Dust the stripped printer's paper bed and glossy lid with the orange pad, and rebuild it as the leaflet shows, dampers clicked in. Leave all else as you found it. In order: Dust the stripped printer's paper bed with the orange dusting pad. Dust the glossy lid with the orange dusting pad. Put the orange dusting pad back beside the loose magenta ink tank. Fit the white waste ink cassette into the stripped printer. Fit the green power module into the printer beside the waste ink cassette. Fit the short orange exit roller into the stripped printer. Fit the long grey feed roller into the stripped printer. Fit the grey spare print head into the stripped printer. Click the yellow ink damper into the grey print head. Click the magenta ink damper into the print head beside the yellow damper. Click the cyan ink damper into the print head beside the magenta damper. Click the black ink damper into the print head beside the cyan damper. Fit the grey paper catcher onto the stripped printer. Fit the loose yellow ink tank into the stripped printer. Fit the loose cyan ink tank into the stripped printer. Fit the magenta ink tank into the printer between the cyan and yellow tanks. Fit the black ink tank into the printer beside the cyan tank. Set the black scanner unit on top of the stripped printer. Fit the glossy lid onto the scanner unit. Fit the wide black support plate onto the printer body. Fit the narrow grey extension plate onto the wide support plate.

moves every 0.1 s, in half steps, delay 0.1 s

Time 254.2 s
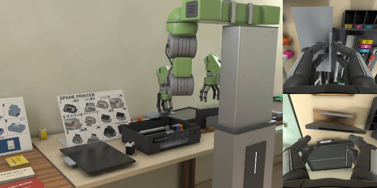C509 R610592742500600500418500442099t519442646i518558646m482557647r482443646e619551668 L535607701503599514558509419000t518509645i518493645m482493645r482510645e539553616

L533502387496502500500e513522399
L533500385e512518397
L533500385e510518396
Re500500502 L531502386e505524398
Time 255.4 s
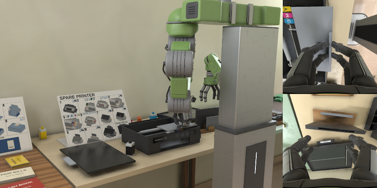C509 R610592742500600500418500442099t519442646i518558646m482557647r482443646e619551668 L555607631503599513557509418000t518509645i518493645m482493645r482510645e536562547

L527520408
L518540431
L510566461
L506582482
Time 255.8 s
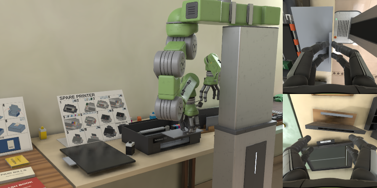C509 R610592742500600500418500442099t519442646i518558646m482557647r482443646e619551668 L559611616503599513557508418000t518509645i518493645m482493645r482510645e527563539

L503584494
L502572498
L500552498
L500532498
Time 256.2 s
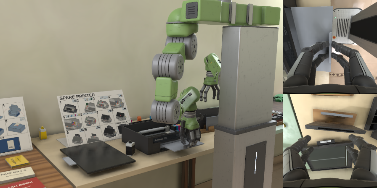C509 R610592742500600500418500442099t519442646i518558646m482557647r482443646e619551668 L560628614503599511557507418000t518509645i518493645m482493645r482510645e524566537

L500516498
L500508498
Le496534500
hold
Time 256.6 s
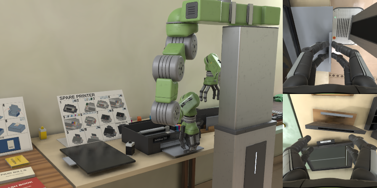C509 R610592742500600500418500442099t519442646i518558646m482557647r482443646e619551668 L560633614504599512557508418000t518509645i518493645m482493645r482510645e525567537

hold
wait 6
L502500500
Lt500472483i500540468r500460472
hold
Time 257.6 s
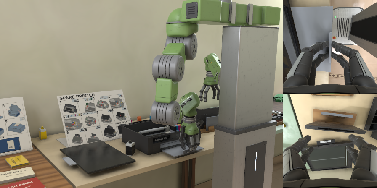C509 R610592742500600500418500442099t519442646i518558646m482557647r482443646e619551668 L560633614504599512557508418000t518509645i518493645m482493645r482510645e525567537

hold
L495500506502500502500
L491500513
Re500498500 L486500519502502502500e522518504
L484498523
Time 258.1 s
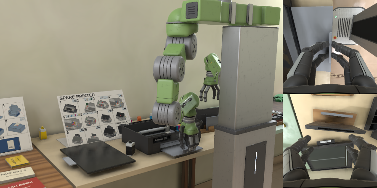C509 R610592742500600500418500442099t519442646i518558646m482557647r482443646e619551668 L558633616503599512556509418000t518509645i518493645m482493645r482510645e527569538

L477498530
L474498538
L477498534
L482498526
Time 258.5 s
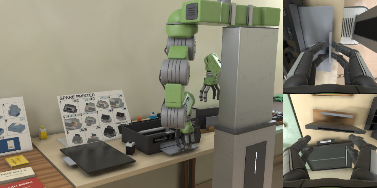C509 R610592742500600500418500442099t519442646i518558646m482557647r482443646e619551668 L554633623503599512556509418000t518509645i518493645m482494645r482510645e535572540

L489498515
L495498508
hold
hold
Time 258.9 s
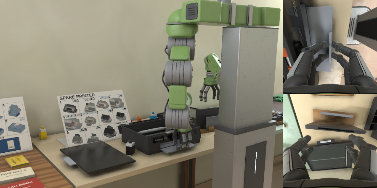C509 R610592742500600500418500442099t519442646i518558646m482557647r482443646e619551668 L552633626503599512556509418000t518509645i518493645m482494645r482510645e537573542

L500500500t500485493i500523487m500523488r500477489
Lt500501500i500501500m500501500r500499500
Li500499500m500499500r500501500
Lt500501500i500499500m500499500
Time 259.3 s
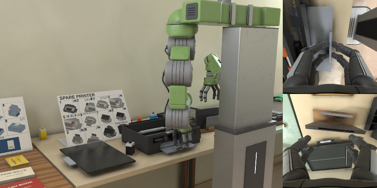C509 R610592742500600500418500442099t519442646i518558646m482557647r482443646e619551668 L552633626502599512556509418003t518511646i518492645m482493646r482512646e537573542

Lt500501499i500498499m500498499r500500499
Lt500501499m500498499r500501499
Lt500502499i500498499r500501499
Li500498500m500498500
Lt500501500
